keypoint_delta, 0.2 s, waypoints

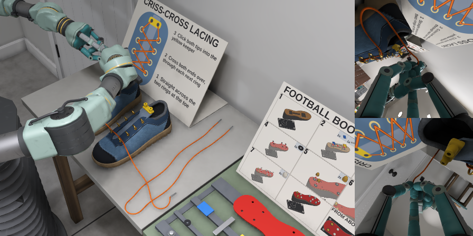R -208 814 1137, -23 38 90, -93 19 -32, 0, tips 0 -9 147, 6 4 144, -4 3 144. L -229 817 1149, 83 24 -51, 55 -13 83, 18, tips 0 -28 100, 12 -7 146, -6 -8 144. Base. Camera 1000, 0 70 72, 100 0 0

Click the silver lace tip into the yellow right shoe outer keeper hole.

R497501501503499502495500499t500503498i487497494m509499495 L502500499502500505497501498t500500500i500500500m495501502 B500500500
